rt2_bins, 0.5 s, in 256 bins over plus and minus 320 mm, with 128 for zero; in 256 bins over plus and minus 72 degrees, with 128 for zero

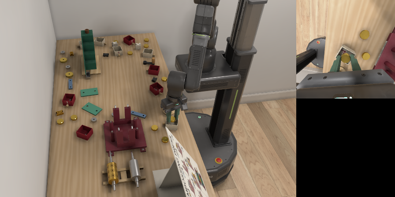R 304 340 56, 0 0 -100, 96 29 0, 30. Base. Camera 628 1318 1097, -15 -73 -67, -98 19 2

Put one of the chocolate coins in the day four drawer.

0 128 128 120 128 128 128 190 128 128 128
